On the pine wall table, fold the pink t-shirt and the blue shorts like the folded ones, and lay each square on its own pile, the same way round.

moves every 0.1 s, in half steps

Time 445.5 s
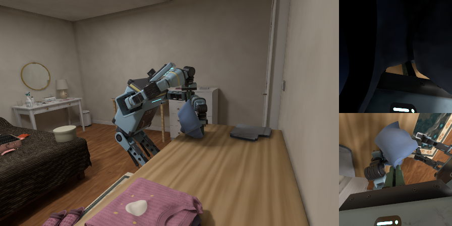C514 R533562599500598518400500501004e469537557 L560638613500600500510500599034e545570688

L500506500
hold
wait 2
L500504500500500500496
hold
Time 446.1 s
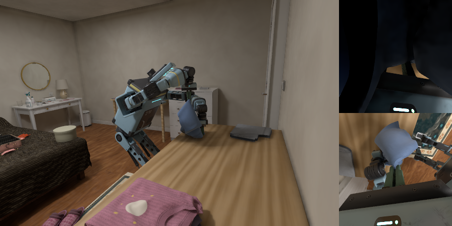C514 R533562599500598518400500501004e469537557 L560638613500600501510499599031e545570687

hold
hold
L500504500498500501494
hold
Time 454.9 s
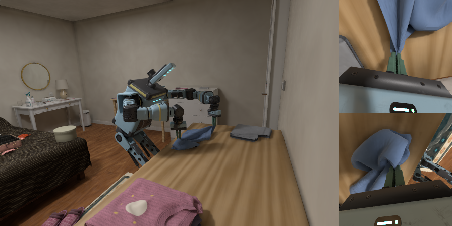C514 R511625562501598517400500502004e435568533 L589624628500600500444500583002e548565693

R500500500500500500510
hold
R500498500
R500498500500500500497
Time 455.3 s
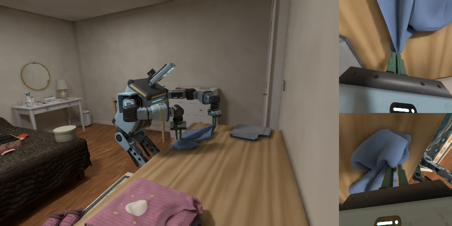C514 R511625562501598518400501502013e435568533 L589624628500600500444500583002e548565693

R500498500
hold
R500498500499500503515
hold
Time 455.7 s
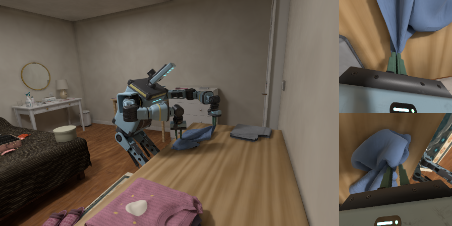C514 R511624562500598517400500502025e435568533 L589624628500600500444500583002e548565693

hold
R500500500500500500500
R500500500500500500514
hold
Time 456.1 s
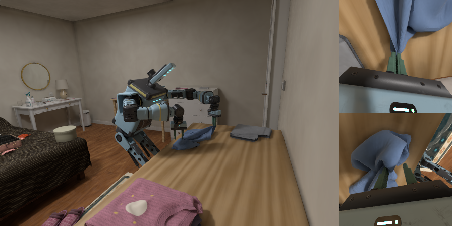C514 R511624562500598517400500501040e435568533 L589624628500600500444500583002e548565693

R500498500
hold
hold
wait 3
R499486498
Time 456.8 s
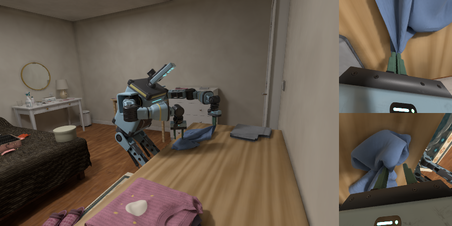C514 R511624562500598517400500501040e435568533 L589624628500600500444500583002e548565693

R501472497
R503460497
R505454496
R506448493
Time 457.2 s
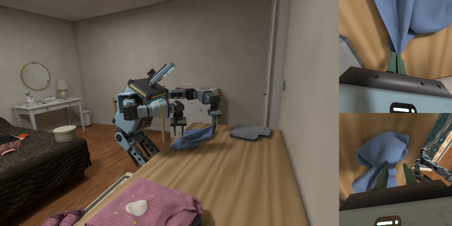C514 R511616562500598517400500501040e436566534 L589624628500600500444500583002e548565693

R510448492500502500500e505474502
R520448486498506501500
R531450481498512501497
R545456476497514499500
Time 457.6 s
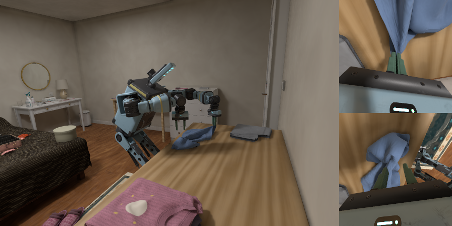C514 R515605559501599517400500506040e439560535 L589624628500600500444500583002e548565693

R555458470497514499500
R562464466496512501500
R562470466496510501500
R557478470497510499500
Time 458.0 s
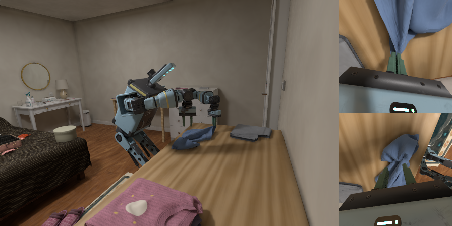C514 R528597552502599515401499515037e451557539 L589625628500600500444500583002e548565693

R546484474497508499500
R527490486
hold
hold
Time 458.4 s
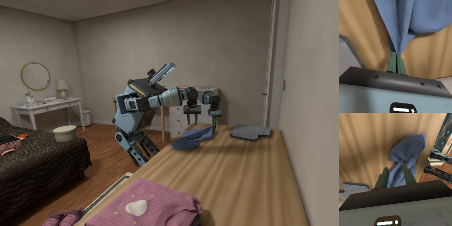C514 R534595549502599514402500519037e457556542 L589625628500600500444500583002e548565693

hold
hold
hold
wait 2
R499500498500506500500 L499494498
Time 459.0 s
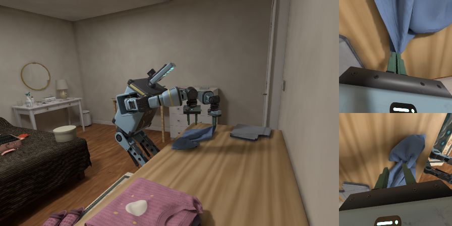C514 R534595549503599514402500519037e456556542 L589624628500600500444500583002e548565693

R499500496498510501500 L497488497497498499500
R499500496498512501500 L496482495
R499500496500512500500 L496482495496496500500
R499500496500512500500 L496480495
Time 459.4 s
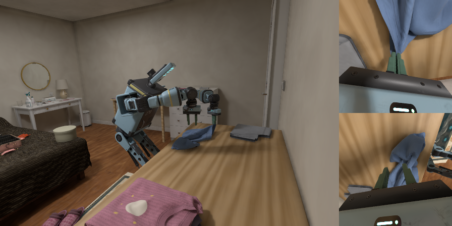C514 R534595548504599513404500528037e456555542 L588621627501600497442502581002e548563694

R499500496498514501500 L496480495496496500500
R497500497498514501500 L493478494496496500500
R496500495498516501500 L493478494496496500500
R496500495500516500500 L493476492496496500500
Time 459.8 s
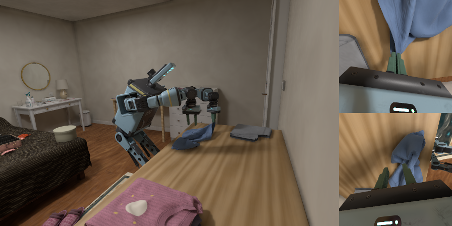C514 R533595547504599511408500538037e455555541 L587616625501600494440505580002e549560696

R496500495500518500500e495490498 L493474492496496500500
R496500495498518501500 L493474492496496500500
R496498495498518501500 L493472494496496500500
R496500495498520501500 L493470492495494498500
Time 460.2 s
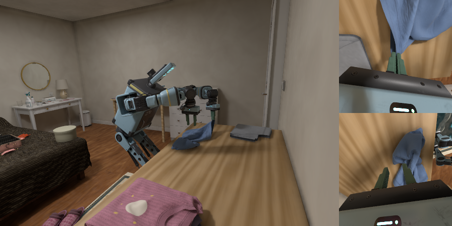C514 R532595546505599510414500551037e453554541 L585610624502600491437508578002e549558697

R494500496498522501500 L490470491493494498500
R494500496499522503500 L490470491494496500500
R493500494499522503500 L490468491494496500500
R493500494498522501500 L490468491495494498500
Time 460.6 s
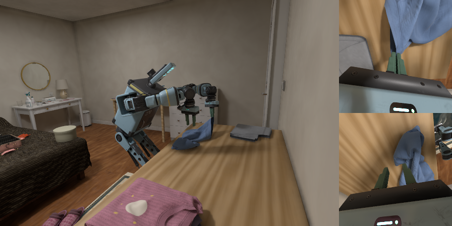C514 R531595545505600508423499564037e452554540 L583604622503599487435512575002e549554699

R493500494498522501500 L488466492493494498500
R494500496498524501500 L488464492493494498500
R493500494498524501500 L490464491493494498500e499476503
R493500494498524501500 L488464490494494500500e496476506
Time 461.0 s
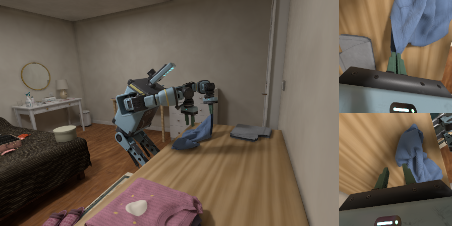C514 R529594544506600505436500577037e450554539 L581596620505598482432516571002e549550701

R492500495499526503500 L485462489494494500500
R492502495499530503500 L487462488493494498500
R492502495500534504500 L487462488492492497500
R492500495500536504500 L485460489490492497500
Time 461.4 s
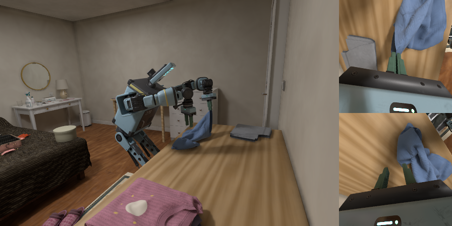C514 R528595542504600503456499590037e449553539 L577588617507597477428521566002e548546702

R490500495500536504500 L483460489490492497500
R490502495500536504500 L483458489490492497500
R490502495501538504500 L483458489492492495500
R488502496501538504500 L480458488492492497500
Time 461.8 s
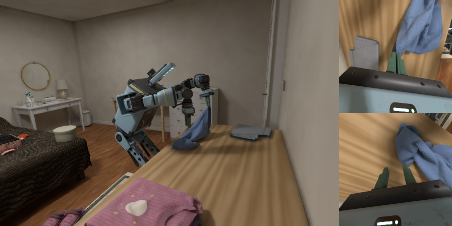C514 R525595541502600503483498598037e448553539 L574579615511595471425527561002e548542704

R488502496500536504500 L480456488490492497500
R488504496500536504500 L480458488490492497500
R488504496500538506500 L481458490490490497500
R486504497500538506500e496494500 L480458488492492497500
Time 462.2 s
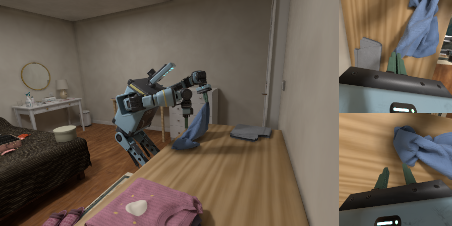C514 R523596540498600502511498599037e447553538 L569570613515593466422532553002e546537705

R488504496500536504500e491490499 L481458490492492497500
R488502496500536504500e493496498 L481460490490492497500
R489504498500536504503 L482462492490492495500
R489504498500536504500 L484462491490492497500
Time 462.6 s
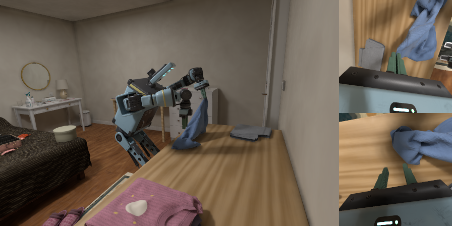C514 R520597540496600503537499593040e446552538 L565561611520590461420538547002e545532706

R489504498500536504500 L484464491492492497500
R489504498504538505500 L486464492492492497500
R489504498507538506500 L487466494492492497500
R489504498508536505500 L488468496494494496500
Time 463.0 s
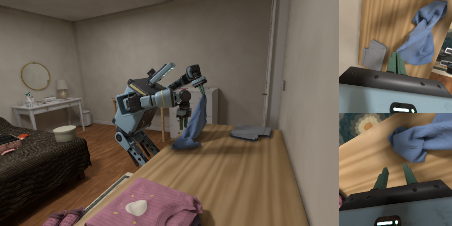C514 R518598539493599507562499579040e445553537 L562554609524587457418542540002e543529706

R490504497508536503500 L487468494494494496500
R490504497508536503500 L487470494494494496500
R490506497508534503500 L488470496494494496500
R491506499508534503500 L488472496495494498500
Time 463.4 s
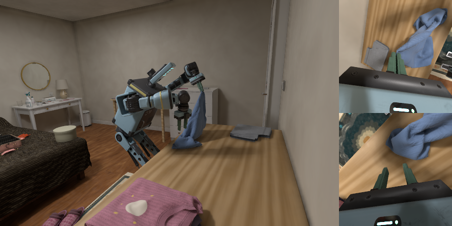C514 R516599539493599515580496560040e443554537 L560548608528585455418546535002e541525706

R491506499508534503503 L490472495495494498500
R491504499508532503500 L490472497494494496500
R491504499508530503500e486498497 L490474497494494496500
R491504499508530503500 L490476497495494498500
